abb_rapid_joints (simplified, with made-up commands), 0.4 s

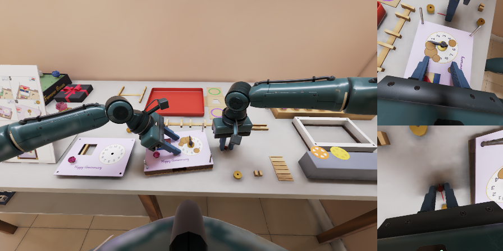R joints 93 32 -109 97 90 -73 58, 467 -132 12, 1 -1 -100, -10 99 -1, 21. L joints 67 44 -79 105 92 -52 -30, 451 42 44, 8 -65 -76, -99 -12 0, 49. Torso joints 325. Base. Head 0 44. Camera 109 0 457, 72 0 -69, 0 -100 0
T_ROB_R: MoveAbsJ [93.2,32.4,-109.0,96.7,90.4,-72.7,58.1], v10, fine, tool0;
T_ROB_R: g_MoveTo 21.1;
T_ROB_L: MoveAbsJ [67.3,43.5,-79.5,105.3,91.6,-52.0,-29.5], v10, fine, tool0;
T_ROB_L: g_MoveTo 49.5;
Set_torso [325.1];
Set_base [0.0,0.0,0.0];
Set_head [0.0,44.0];

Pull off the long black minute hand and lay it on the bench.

T_ROB_R: MoveAbsJ [97.6,33.1,-105.5,97.9,94.5,-78.2,57.7], v150, fine, tool0;
T_ROB_R: g_MoveTo 21.3;
T_ROB_L: MoveAbsJ [66.7,42.9,-80.4,104.5,90.4,-51.8,-29.4], v30, fine, tool0;
T_ROB_L: g_MoveTo 49.3;
Set_base [-0.2,0.1,0.0];
